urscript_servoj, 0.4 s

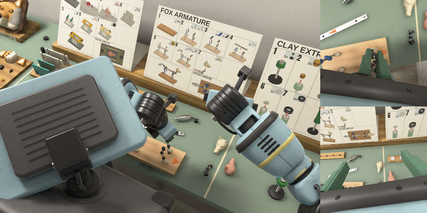R joints 132 44 -72 115 -111 88 60, 566 -167 319, 70 12 -71, 17 -99 0, 110. L joints 119 19 -83 108 -107 89 66, 491 -2 131, 30 -13 -94, -39 -92 0, 11. Torso joints 364. Base. Camera -40 -293 991, 56 34 -76, 49 -87 -3
servoj([2.3013, 0.7687, -1.2624, 2.0120, -1.9323, 1.5363, 1.0420]) # right
rq_move(0) # right
servoj([2.0748, 0.3230, -1.4476, 1.8890, -1.8606, 1.5536, 1.1486]) # left
rq_move(230) # left
set_torso([0.364])
set_base([0.000, 0.000, 0.0000])

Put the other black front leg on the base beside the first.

servoj([2.3069, 0.7672, -1.2592, 2.0093, -1.9286, 1.5401, 1.0400]) # right
servoj([2.0805, 0.3248, -1.4762, 1.8979, -1.8736, 1.5258, 1.1735]) # left
rq_move(255) # left
set_torso([0.362])
